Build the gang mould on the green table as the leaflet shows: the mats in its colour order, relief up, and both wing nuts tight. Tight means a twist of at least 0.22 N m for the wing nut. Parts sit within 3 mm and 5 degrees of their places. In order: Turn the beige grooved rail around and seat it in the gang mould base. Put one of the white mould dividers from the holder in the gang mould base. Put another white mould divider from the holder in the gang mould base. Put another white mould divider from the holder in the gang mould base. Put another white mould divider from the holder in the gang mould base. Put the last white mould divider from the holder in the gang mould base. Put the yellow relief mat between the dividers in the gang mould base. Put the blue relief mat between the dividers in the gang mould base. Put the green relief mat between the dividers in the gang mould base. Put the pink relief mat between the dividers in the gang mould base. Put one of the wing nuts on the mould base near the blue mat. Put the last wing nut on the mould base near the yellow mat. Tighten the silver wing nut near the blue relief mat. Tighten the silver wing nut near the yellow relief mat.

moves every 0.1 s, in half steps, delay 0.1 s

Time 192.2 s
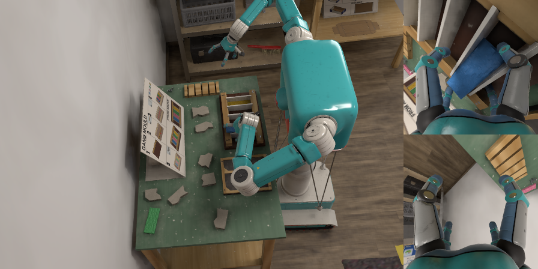C555 R489841613456588517410457494123t500432624i568500624m500568623r432500624e563782654 L504869509478586546596528494114t500564623i554500624m500437623r446500624e508821413

L502508496508506501500
L500512496508504499500
L500498500500500500500m501510502r500501501
hold
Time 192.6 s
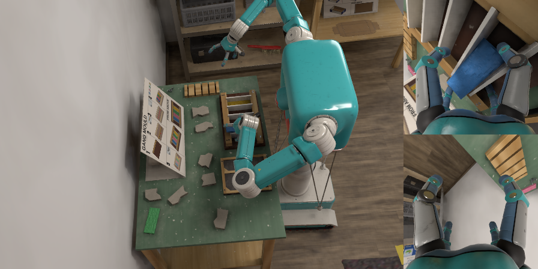C555 R489841613456588517410457494123t500432624i568500624m500568623r432500624e563782654 L504869510478585547596528494114t500564623i554500624m500437623r446500624e508821412

hold
L502498498
hold
hold
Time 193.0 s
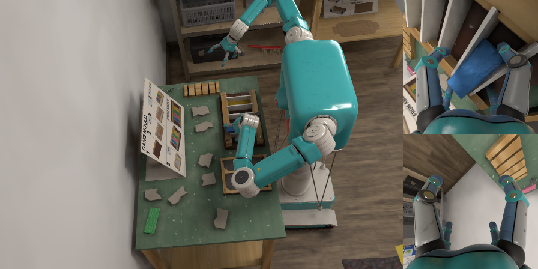C555 R489841613456588517410457494123t500432624i568500624m500568623r432500624e563782654 L504869510478585548596529494114t500564623i554500624m500437623r446500625e508821412

L502500498496502500500
L502502498490500501500
L502502498488498501500
L502502498488498501500
L502502500488498501500
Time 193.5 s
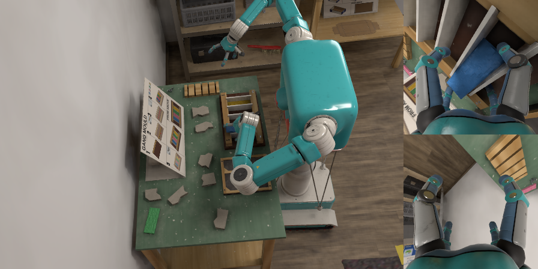C555 R489841613456588517410457494123t500432624i568500624m500568623r432500624e563782654 L504869509477588542596528493114t500564623i554500624m500436623r446500625e506820416

L502502500488498501500
L502504500486498502500
L502504500486496504500
L502502500488496503500
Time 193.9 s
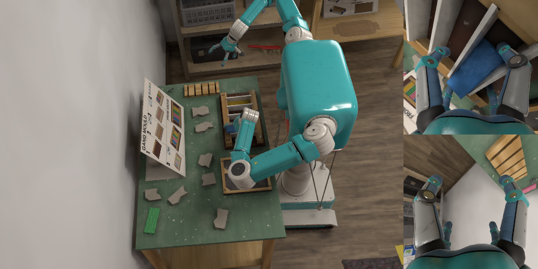C555 R489841613456588517410457494123t500432624i568500624m500568623r432500624e563782654 L504870509475592531596528493114t500564623i554500624m500436623r446500625e504818421

L502500500490498501500
L502500502486496502500
L500498502480494502500
L500498504476494503500
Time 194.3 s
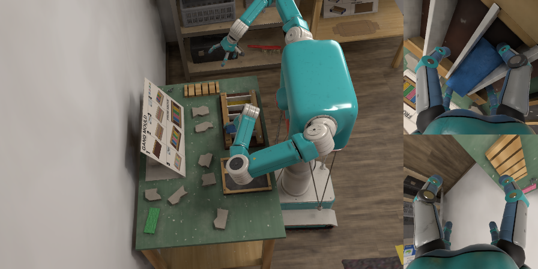C555 R489841613456588517410457494123t500432624i568500624m500568623r432500624e563782654 L504871509474594522596528493114t500564623i554500624m500436623r446500625e503816428

L500498504476494503500
L502498502480494502500
L502498502486496502500
hold
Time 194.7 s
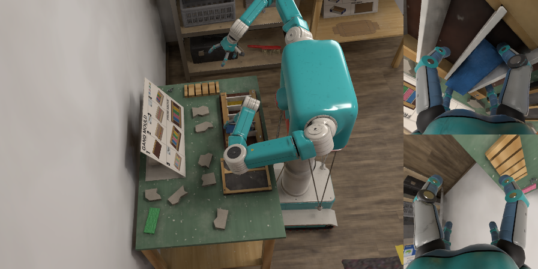C555 R489841613456588517410457494123t500432624i568500624m500568623r432500624e563782654 L504871509472596506596528493114t500564623i554500624m500436623r446500625e501814437

L500498500498500500500
hold
hold
Lt500495501m500507501
Lt500498500m500502500
